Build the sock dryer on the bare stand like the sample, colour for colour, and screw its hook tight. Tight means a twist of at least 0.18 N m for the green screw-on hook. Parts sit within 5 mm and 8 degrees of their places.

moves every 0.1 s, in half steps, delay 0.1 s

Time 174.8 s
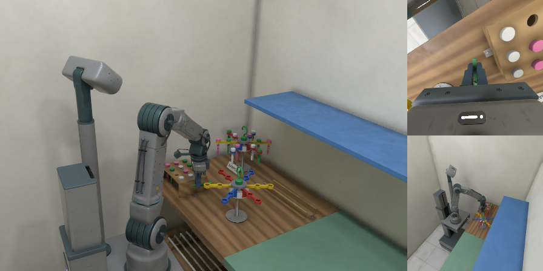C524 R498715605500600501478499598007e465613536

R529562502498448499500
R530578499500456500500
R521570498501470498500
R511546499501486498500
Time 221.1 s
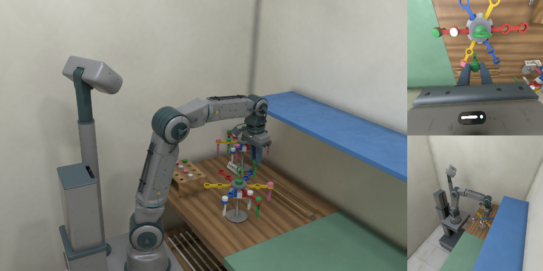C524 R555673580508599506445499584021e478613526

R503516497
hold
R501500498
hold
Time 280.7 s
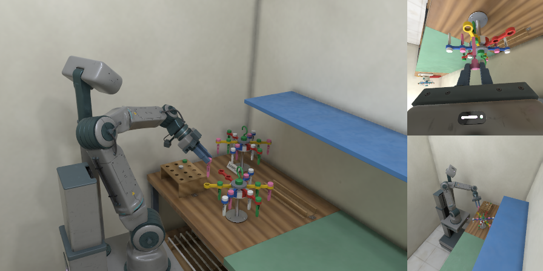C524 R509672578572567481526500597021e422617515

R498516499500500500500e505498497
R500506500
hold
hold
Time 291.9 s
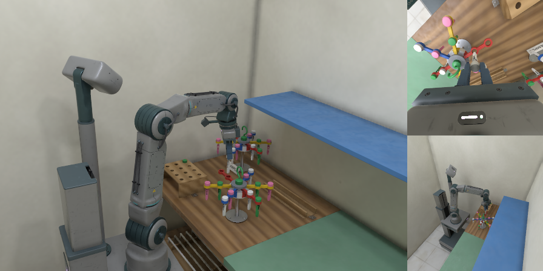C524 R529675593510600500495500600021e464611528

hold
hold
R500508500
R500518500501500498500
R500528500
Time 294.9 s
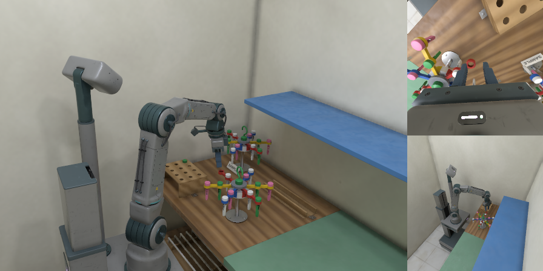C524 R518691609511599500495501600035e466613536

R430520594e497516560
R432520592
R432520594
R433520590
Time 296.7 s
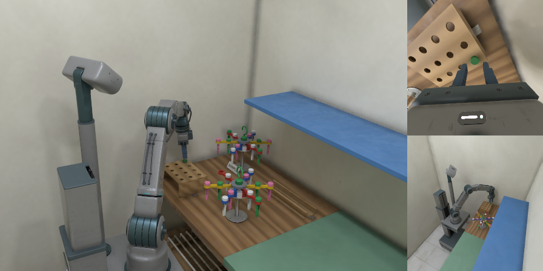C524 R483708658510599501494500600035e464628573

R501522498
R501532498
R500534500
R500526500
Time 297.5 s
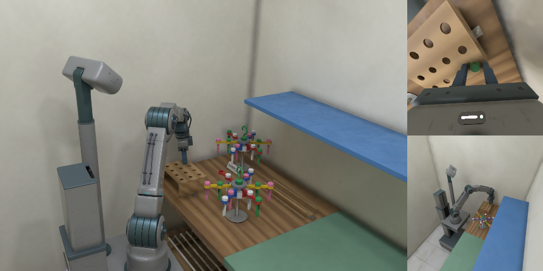C524 R483715658510599501494500600035e464629574

hold
hold
hold
hold
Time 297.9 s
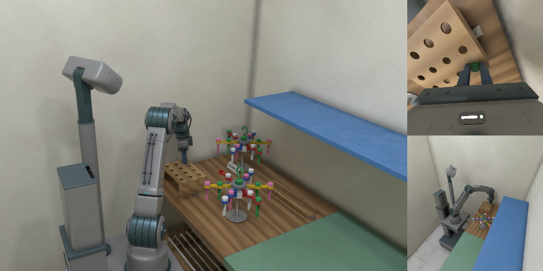C524 R483715657510599501494500600021e464629574

hold
R500488500
R500472500
R500446500
R501426498
R501408498
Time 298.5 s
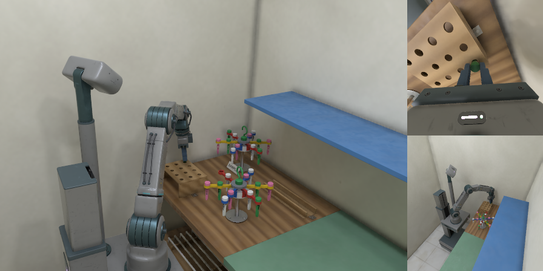C524 R483710658510599501494500600021e464628573

R504404495
R514418481
R528436463
R546454439
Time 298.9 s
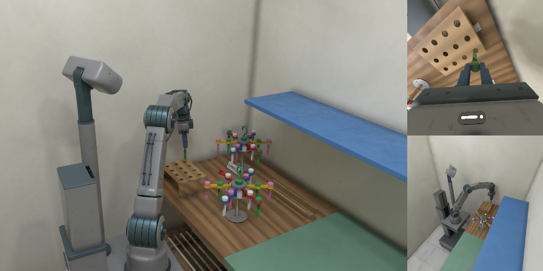C524 R484692656510599501494500600021e464625569

R557466423
R566474413
R566474413
R566474413
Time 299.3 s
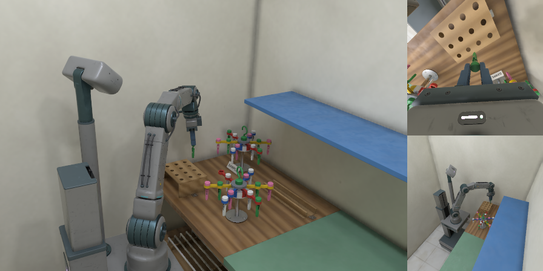C524 R494684642510599501494500600021e465619557

R563472415
R563472415
R563474415
R563474415
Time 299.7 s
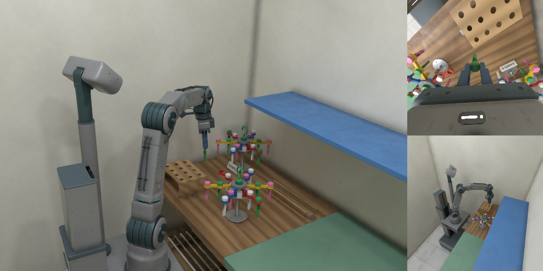C524 R507679625510600501494499600021e466614543

R563474417
R555480429
R541492446
R524506468498500499500
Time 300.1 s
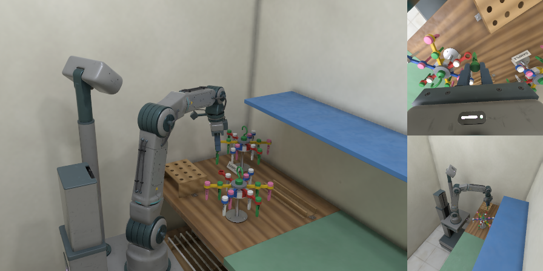C524 R520674608510600501494499600021e465612534

R511516485
R503514497
hold
R500500500
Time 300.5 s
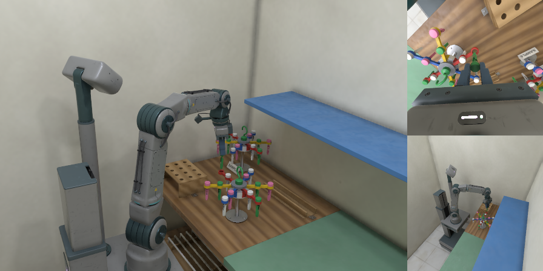C524 R523676604510600500494500600021e465612532

R500500500
R500502500
R500510500
R500518500501500498500
R500526500
R500534500
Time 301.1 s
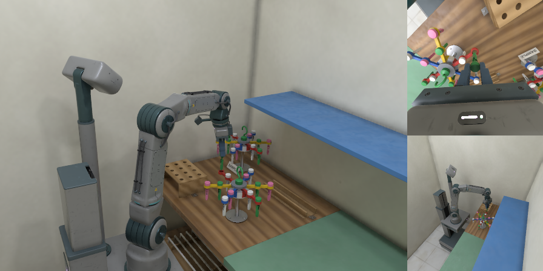C524 R523678604510599500494500600021e465612532

R500548500
R500560500
R500560500
R500554500
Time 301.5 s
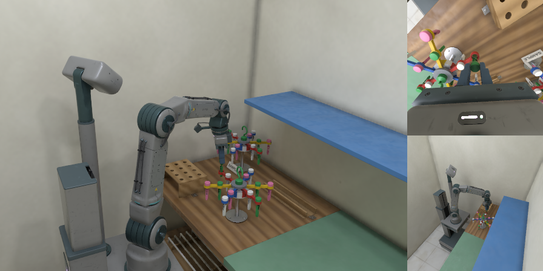C524 R523687604511599501494500600021e465612533

R500540500
R500526500
hold
R501504498
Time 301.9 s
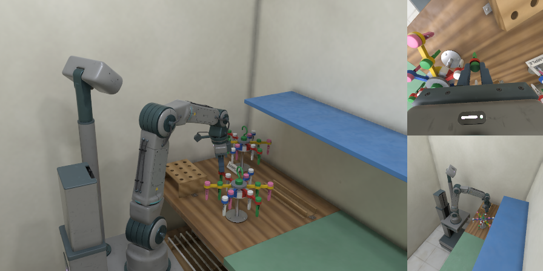C524 R523696604511599501494500600021e466613535

hold
hold
R500498500500500500514
hold
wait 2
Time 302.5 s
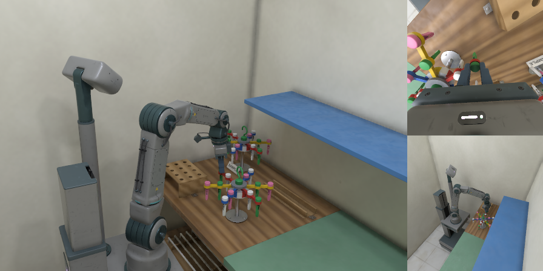C524 R523696604511599501494500600021e466613535

hold
hold
R500498500
R500488500
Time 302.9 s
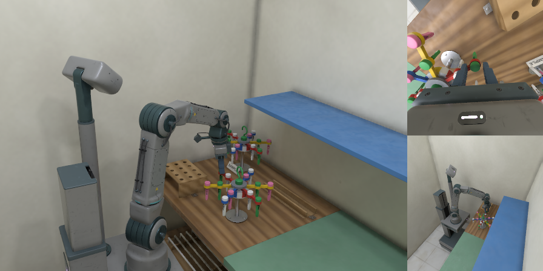C524 R523696604511599501494500600035e466613535

R502474499502502501500
R508454488501510502500
R516438474503522505521
R530438450502542507500
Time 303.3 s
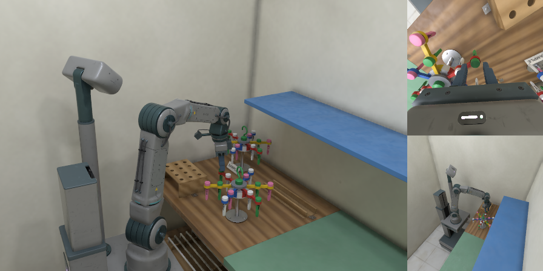C524 R523691603510599501497499600035e466612534

R539444432503558509500
R547448422503566509500
R547450420503568509500
R543458427502562509500
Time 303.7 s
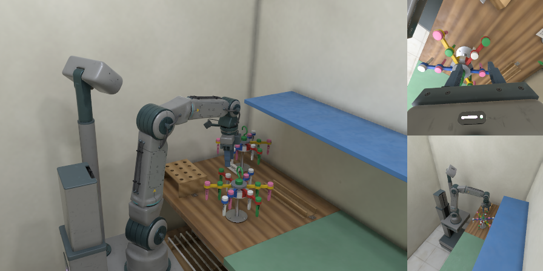C524 R531679591505600501532498595056e465612529

R537468440502552509500
R527498460500536506500
R516530476499522504500
R507554492
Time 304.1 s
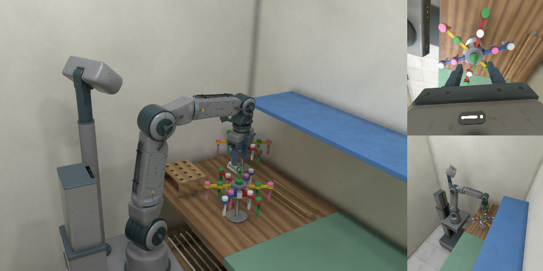C524 R538673579500600501565499576056e466612527

R502564499
R500570500
R500570500
R500556500
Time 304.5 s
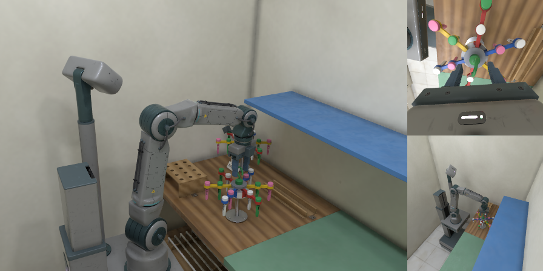C524 R539685577499600500568501574056e468612528

R500538500
R500518500
R500506500
hold
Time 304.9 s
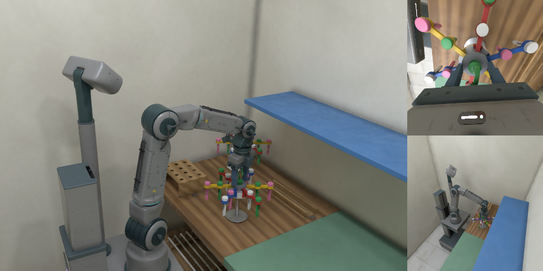C524 R539694577499600500568500574056e469612530

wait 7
R500500500500498500500
R500500500500482500500
R500500500500466500500
R500500500500472500500
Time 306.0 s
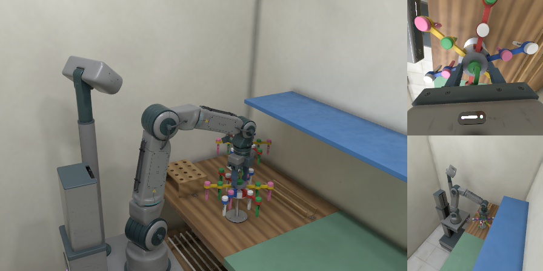C524 R539694577499600500564500577056e469612530

hold
R500500500500498500500
hold
R500500500500500500460
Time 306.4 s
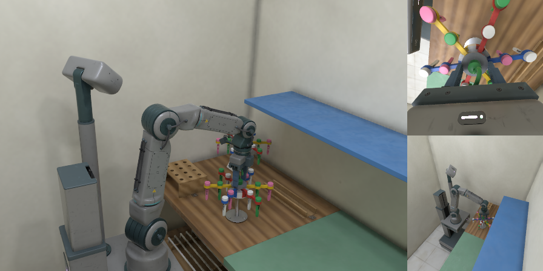C524 R539694577499600500554500584056e469612530

R500500500500500500460
R500500500500500500460
R500500500500500500490
R500500500501504498490
R500500500500522500490
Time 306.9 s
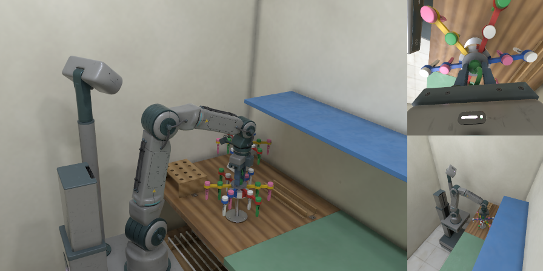C524 R539694577499600500554500584029e469612530

R500500500500542500500
R500500500500554500500
R499500502500558500500
R501500502500558500500
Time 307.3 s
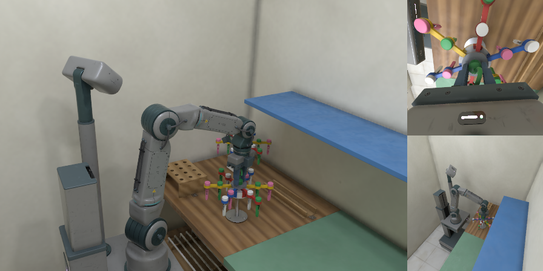C524 R539694577499600500572500569029e469612530

R501500502500554500500
R501500502500542500500
R501500502500530500500
R501500502500522500500
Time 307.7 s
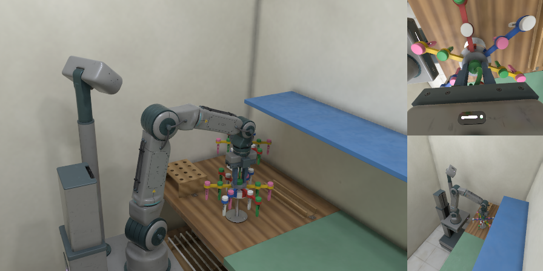C524 R539694577499600500592501539029e468612530

R501500502502520501500
R501500502502520501500
R501500502500520500500
R501500502500520500500
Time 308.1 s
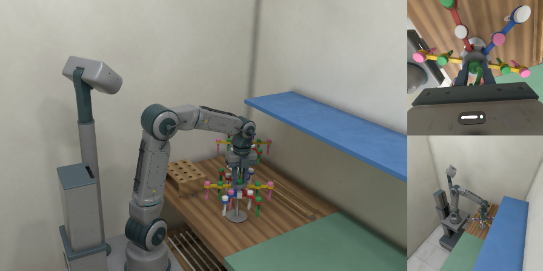C524 R539694577499600500597501526029e468612530

R501500502500520500500
R502500501502520501500
R502500501500520500500
R502500501500522500500
